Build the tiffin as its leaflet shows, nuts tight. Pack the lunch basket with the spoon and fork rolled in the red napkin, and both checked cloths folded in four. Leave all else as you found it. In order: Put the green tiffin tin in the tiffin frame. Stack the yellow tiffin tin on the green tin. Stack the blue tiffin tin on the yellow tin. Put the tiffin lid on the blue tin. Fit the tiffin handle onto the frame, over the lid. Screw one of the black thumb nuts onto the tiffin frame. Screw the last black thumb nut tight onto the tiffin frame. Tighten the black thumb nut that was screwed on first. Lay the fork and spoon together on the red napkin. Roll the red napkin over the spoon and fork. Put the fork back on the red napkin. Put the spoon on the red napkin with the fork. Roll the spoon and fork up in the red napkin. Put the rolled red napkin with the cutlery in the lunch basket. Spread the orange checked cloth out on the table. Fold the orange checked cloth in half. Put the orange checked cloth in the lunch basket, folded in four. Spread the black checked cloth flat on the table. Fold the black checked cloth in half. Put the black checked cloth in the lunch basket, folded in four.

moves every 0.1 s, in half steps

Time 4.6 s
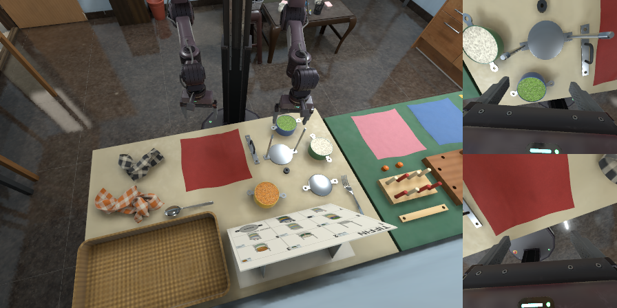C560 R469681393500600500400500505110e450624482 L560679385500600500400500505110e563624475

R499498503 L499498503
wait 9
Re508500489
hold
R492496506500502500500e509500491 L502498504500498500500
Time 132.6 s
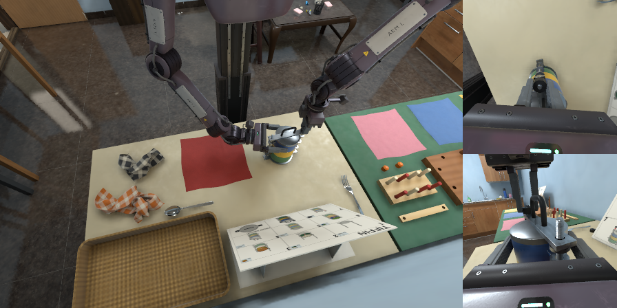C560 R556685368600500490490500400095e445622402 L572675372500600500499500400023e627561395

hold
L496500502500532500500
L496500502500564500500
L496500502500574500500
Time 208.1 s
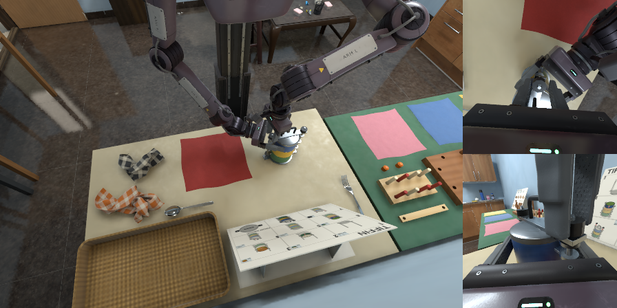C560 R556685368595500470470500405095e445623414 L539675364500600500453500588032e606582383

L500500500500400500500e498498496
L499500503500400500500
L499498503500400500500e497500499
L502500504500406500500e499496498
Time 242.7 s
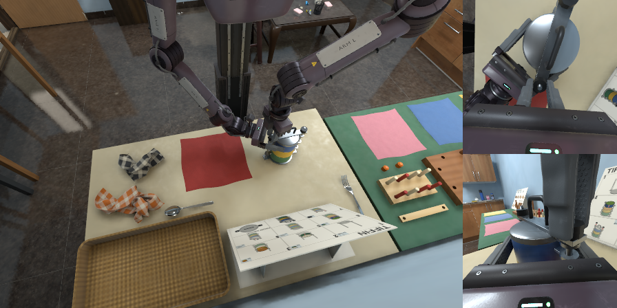C560 R556685368595500470470500405095e445623414 L539676364500600500539500408023e600565373

L498498501500554500500
L498498501500552500500
L499498503500532500500
L501498502
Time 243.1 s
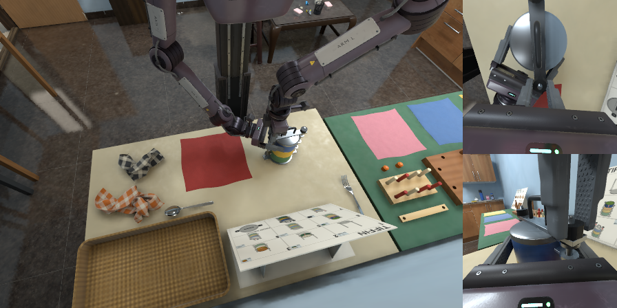C560 R556685368595500469469500405095e445623414 L539676364500600500511500401024e598562371

L501498502499504498500
hold
hold
L501498502500526500500
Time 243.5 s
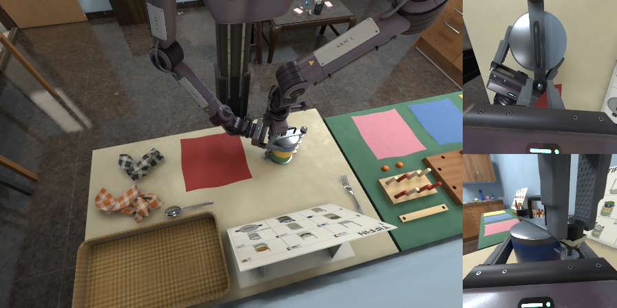C560 R556685368595500469469500405095e445623414 L539676364500600500509500400024e598562371

L501498502500550500500
L500498500500556500500
L501498502500552500500
L500498500498532501500
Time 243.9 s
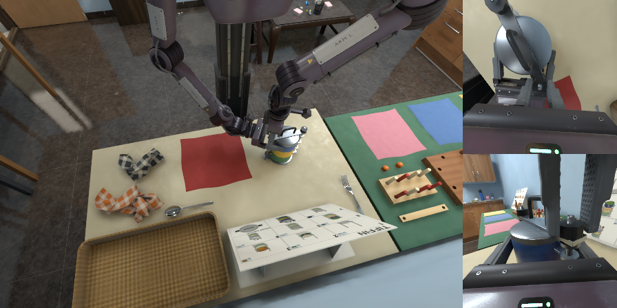C560 R556685368595500469469500405095e445623414 L539676364500600500471500404025e596558370

L500498500498512501500
hold
L498498501500500500500
hold
L499498503500504500500
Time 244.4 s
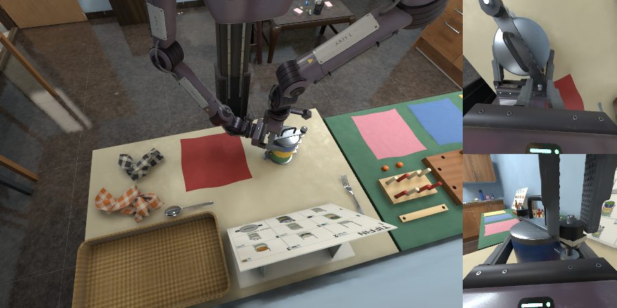C560 R556685368595500470470500405095e445623414 L539676364500600500468500405025e596558370

L499498503500524500500
L499498503500544500500
L501498502500552500500
L501498502500550500500
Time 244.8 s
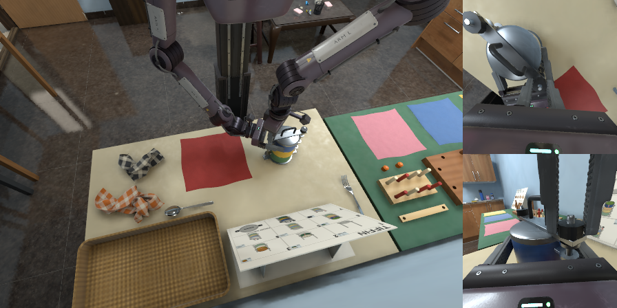C560 R556685368595500469469500405095e445623414 L539676364500600500441500419024e594555369

L499498503500534500500
hold
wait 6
L497498504500502500510
L497498504500502500509
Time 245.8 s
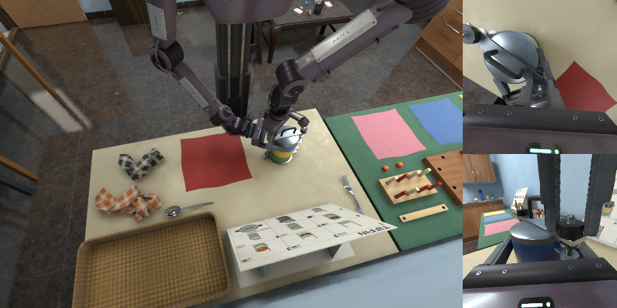C560 R556685368595500469469500405095e445623414 L539676364500600500433500426024e592554368

hold
hold
hold
hold
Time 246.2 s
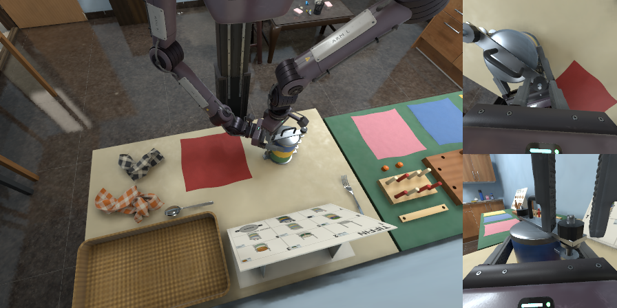C560 R556685368595500469469500405095e445623414 L539675364500600500433500426033e592554368

L500484500
L500460500
L501442502
L501438502
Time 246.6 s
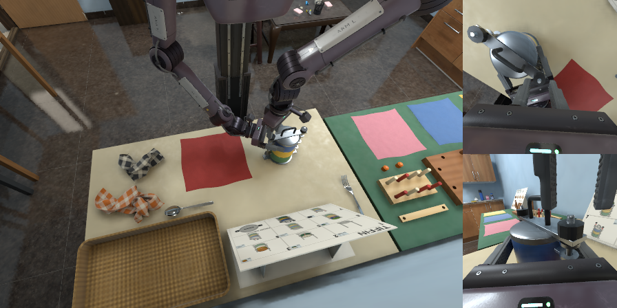C560 R556685368595500469469500405095e445623414 L539668364500600500433500426033e594549368

L501452502
L501478502
hold
L499500503
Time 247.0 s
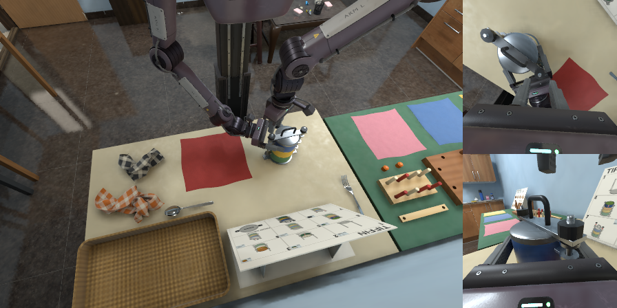C560 R556685368595500469469500405095e445623414 L539662364500600500433500426033e596544369

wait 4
L500500500
hold
hold
hold
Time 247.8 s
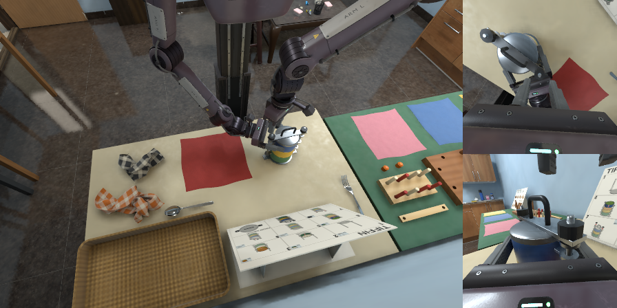C560 R556685368595500469469500405095e445623414 L539662364500600500433500426033e595545369

L509498505500462500500
L517498507500422500500
L520498508498410501500
L520496508500410500500
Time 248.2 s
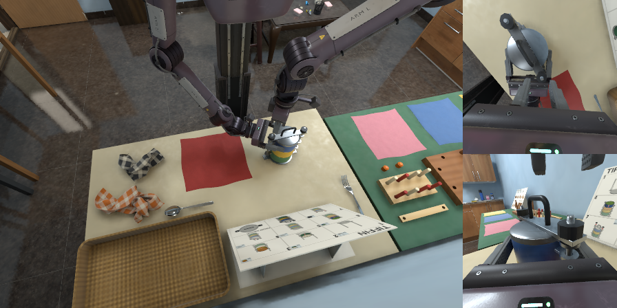C560 R556685368595500469469500405095e445623414 L542662365500600500473500404033e601548371

L519496506500408500500
L517498507500408500500
L519498506499410498500
L520498508499410498500
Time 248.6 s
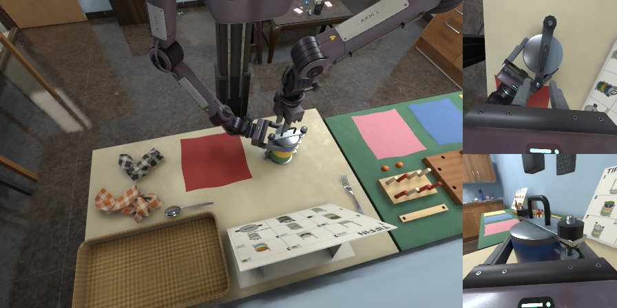C560 R556685368595500469469500405095e445623414 L547661366500600500541500409033e608553376

L517498507498410501500
L519496506498410501500
L519498506500410500500
L517498507500410500500e522510518
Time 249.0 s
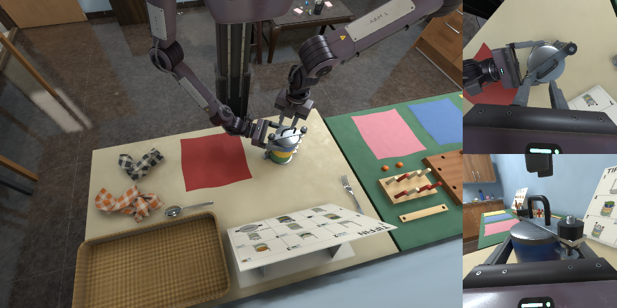C560 R556685368595500469469500405095e445623414 L551661367500600500590500457033e615558381

L519500506500410500500
L519498506500410500500
L518500509500410500500
L517498507500408500500
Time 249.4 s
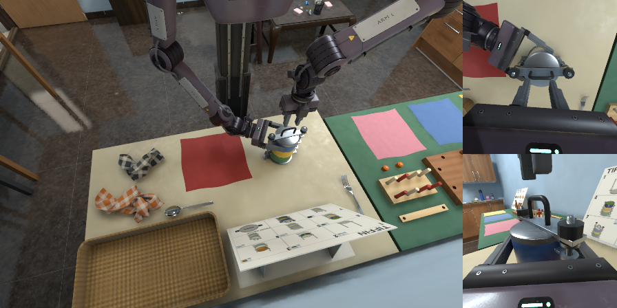C560 R556685368595500469469500405095e445623414 L555661368500600500597501524033e620561386

L519500506500408500500
L519500506499410498500e516510519
L517498507500410500500e513506518
L517498507500410500500
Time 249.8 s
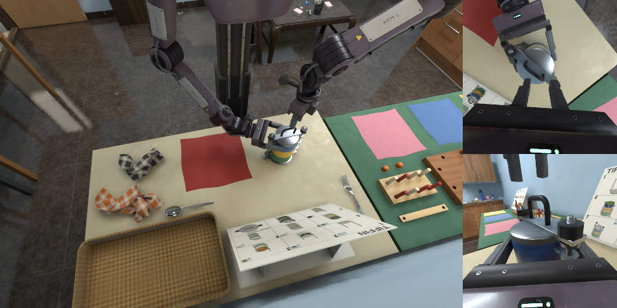C560 R556685368595500469469500405095e445623414 L559661369500600500558500581033e624563391

L519500506500410500500
L519500506500410500500
L517502507500410500500
L517502507500408500500e512506519
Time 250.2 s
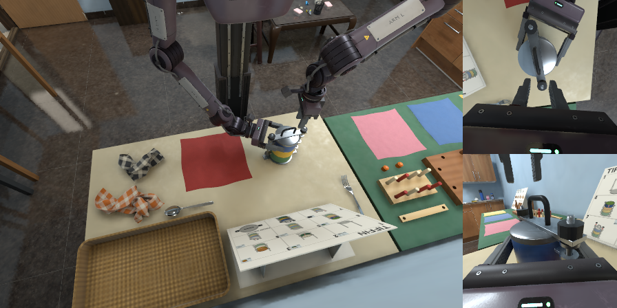C560 R556685368595500470470500405095e445623414 L564661370500600500493500600033e627566396

L519500506500408500500e512502519
L519500506500410500500
L517500507500410500500
L517500507500410500500
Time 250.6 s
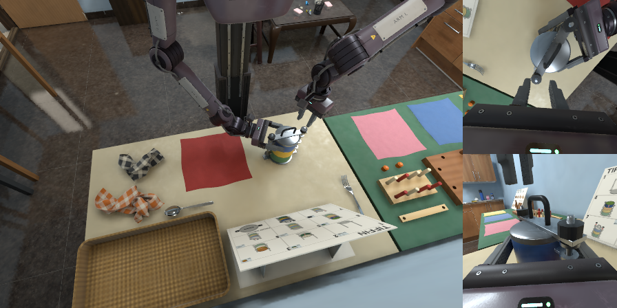C560 R556685368595500470470500405095e445623414 L568662371500600500430500572033e630567401

L519502506500410500500
L516502505500416500500e508502516
L509500505500448500500
L501498502500482500500
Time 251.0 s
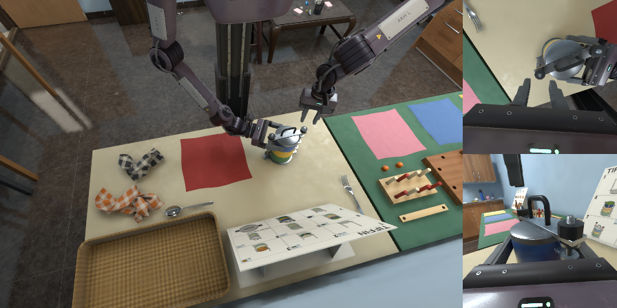C560 R556685368595500470470500405095e445623414 L572662372500600500403500522033e632568405

L498498501
hold
L499502503
L499514503
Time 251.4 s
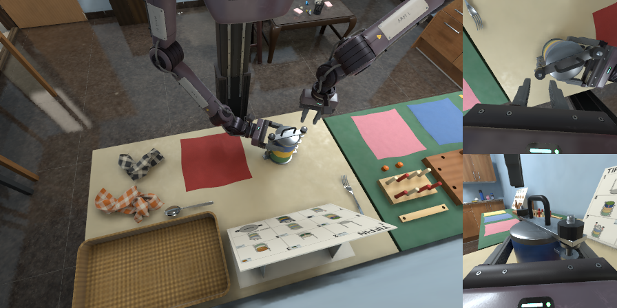C560 R556685368595500470470500405095e445623414 L572663372500600500402500521033e632568406

L499528503
L498534501
L496532502
L498518501
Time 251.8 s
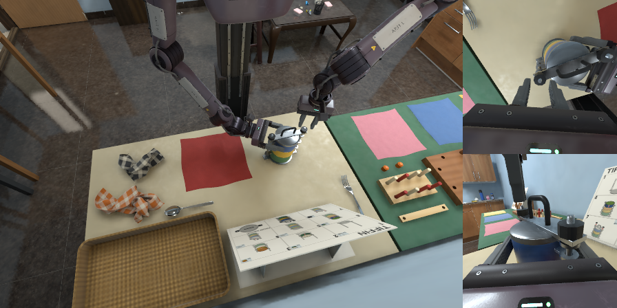C560 R556685368595500470470500405095e445623414 L571670372500600500402500521033e631572405

L499504503
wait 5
L498498501
hold
hold
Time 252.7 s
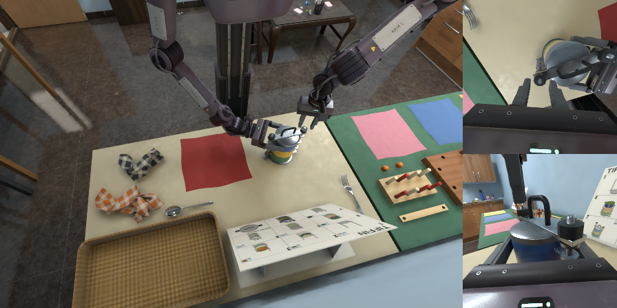C560 R556685368595500470470500405095e445623414 L571670372500600500402500521033e631572405

L498510501499514498500
L498522501499526498500
L497524504500530500500
L498522501500526500500
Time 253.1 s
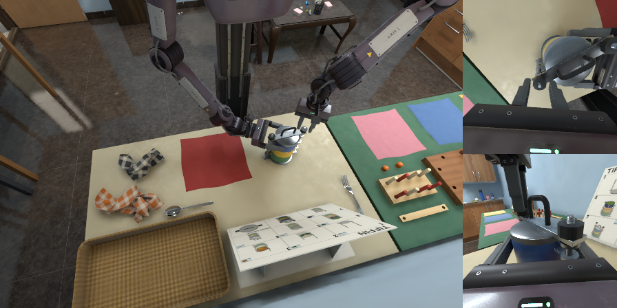C560 R556685368595500470470500405095e445623414 L571674372500600500408500539033e630573405

L499512503500516500500
L499502503500506500500
hold
L498498501500500500467
hold
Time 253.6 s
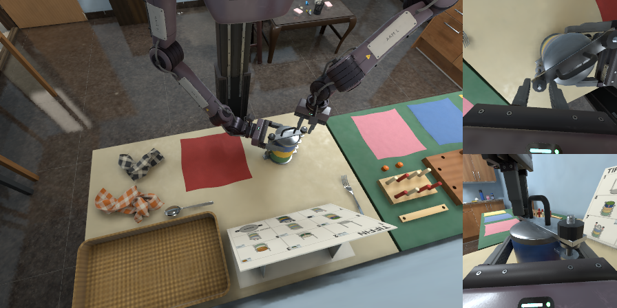C560 R556685368595500470470500405095e445623414 L571675372500600500410500543033e630574404

hold
hold
hold
hold
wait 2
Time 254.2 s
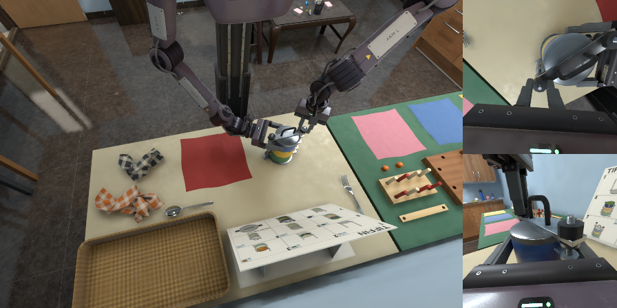C560 R556685368595500470470500405095e445623414 L571675372500600500410500543024e630574404

L499500503500522500500
L499500503500546500500e499488489
L498500501500554500500
L498500501500550500500
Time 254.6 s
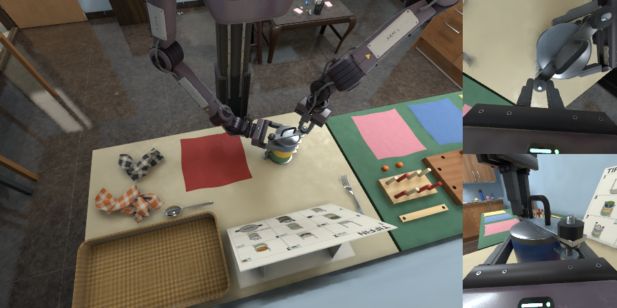C560 R556685368595500469469500405095e445623414 L571675372500600500428500570023e630572403

L498500501500532500500
hold
hold
L498498501500524500500
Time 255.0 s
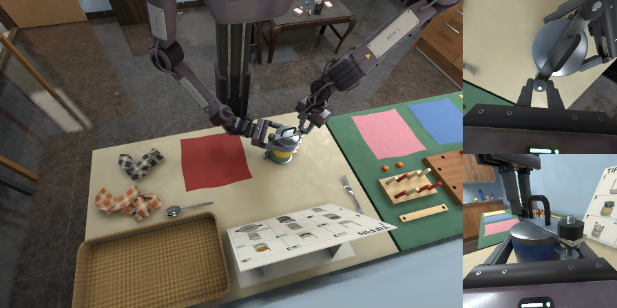C560 R556685368595500469469500405095e445623414 L571675372500600500437500577023e630571402

L498498501500546500500
L498498501500554500500
L498498501500552500500
L498498501500532500500
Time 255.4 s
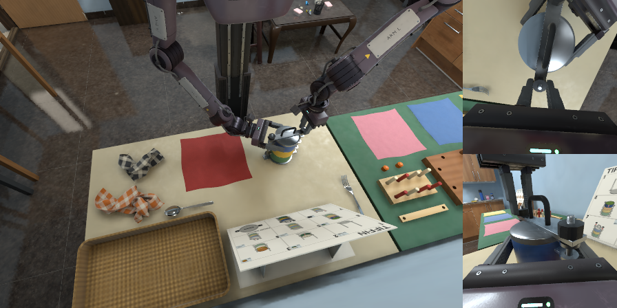C560 R556685368595500469469500405095e445623414 L571675372500600500470500595023e629570401

hold
hold
L498498501500524500500e497490490
L498498501500548500500
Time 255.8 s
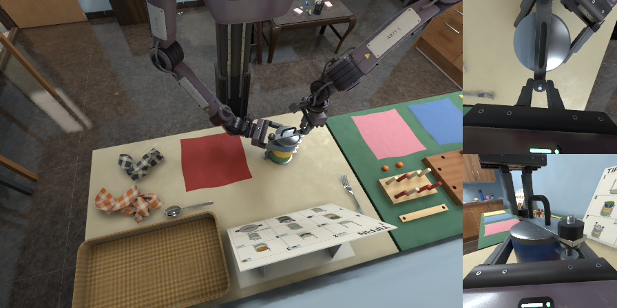C560 R556685368595500469469500405095e445623414 L571675372500600500484500599023e629569400

L498498501500554500500
L498498501500550500500
L498498501500532500500
hold
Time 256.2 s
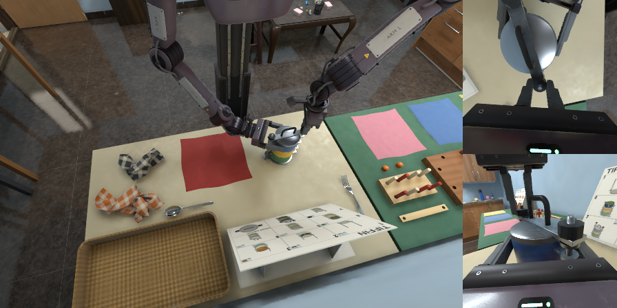C560 R556685368595500469469500405095e445623414 L571675372500600500513500599023e629568399

hold
L498498501500524500500
L498498501500546500500
L498498501500554500500e496486488
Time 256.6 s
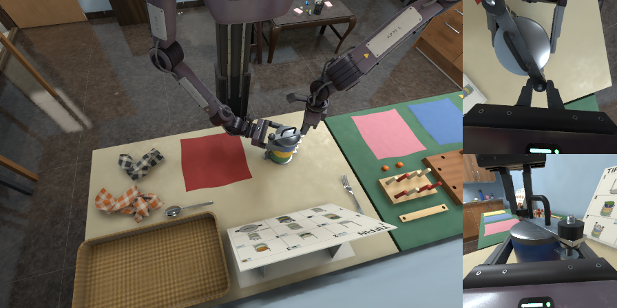C560 R556685368595500469469500405095e445623414 L571675372500600500535500594023e629567398

L498498501500552500500
R500498500500500500500 L498498501500532500500
hold
hold
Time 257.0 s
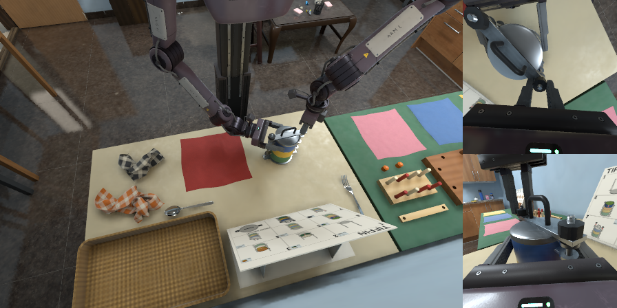C560 R556685368595500469469500405095e445623414 L571675372500600500552500585023e628565397

L498498501500524500500
L496498502500548500500
L497498504500554500500
L497498504500550500500
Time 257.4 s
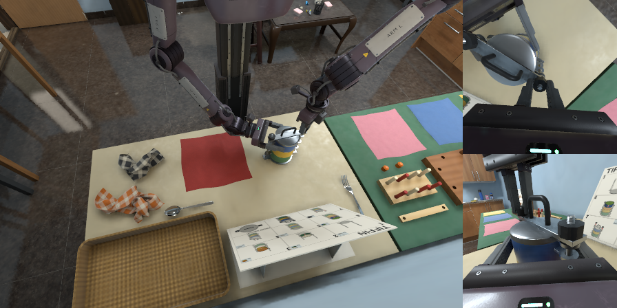C560 R556685368595500469469500405095e445623414 L571675372500600500576500564023e628564396

L497498504500532500500e495488489
L497498504500512500500
hold
hold
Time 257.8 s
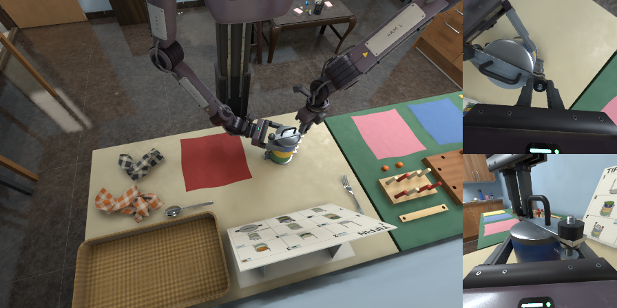C560 R556685368595500469469500405095e445623414 L571675372500600500582500557023e627563395

L497498504500524500500
L497498504500546500500
L497498504500554500500
L499498503500552500500
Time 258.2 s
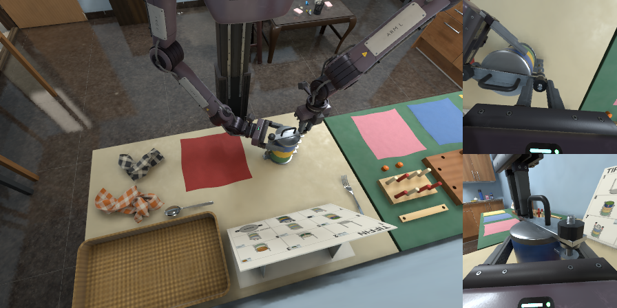C560 R556685368595500469469500405095e445623414 L571675372500600500596500527023e627561394

L499498503500532500500
hold
hold
L499498503500524500500
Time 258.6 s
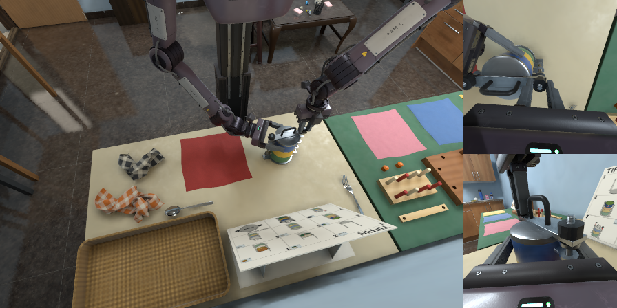C560 R556685368595500469469500405095e445623414 L571675372500600500599500516023e627561393

L497498504500548500500e498504501
L499498503500556500500
L499498503500550500500
L499498503502532499500
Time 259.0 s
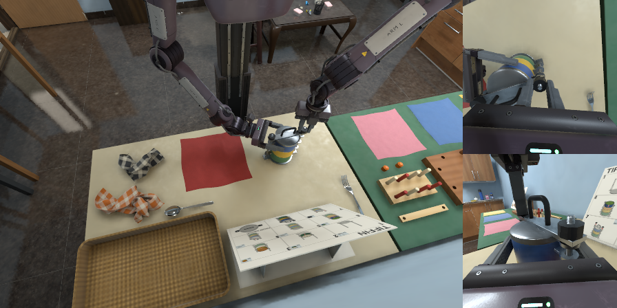C560 R556685368595500469469500405095e445623414 L571676372500600500598500479023e626560393

hold
hold
L499498503500524500500e504512509
L499498503500548500500
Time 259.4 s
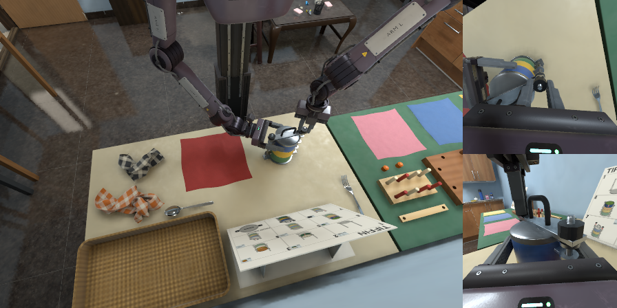C560 R556685368595500469469500405095e445623414 L571676372500600500594500465023e627561394

L499498503500554500500
L499498503500552500500
L499498503500532500500
L498498501500512500500
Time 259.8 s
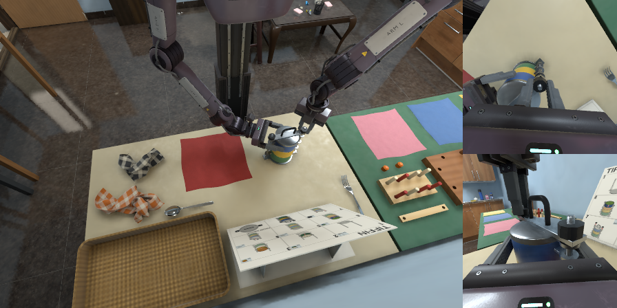C560 R556685368595500469469500405095e445623414 L572676372500600500580500441024e626560393

hold
hold
L496498502500526500500e504510507
L496498502500550500500
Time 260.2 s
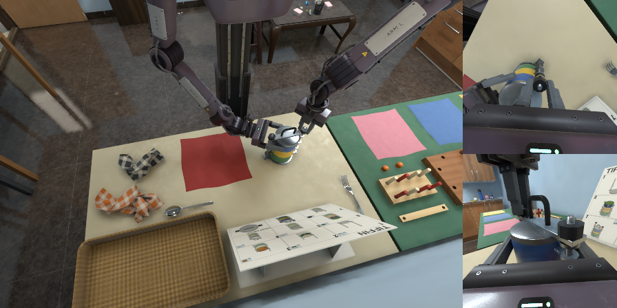C560 R556685368595500469469500405095e445623414 L572676372500600500572500431025e627561394

R499498503 L497498504500556500500
L496498502500552500500
L496498502502534499500
hold
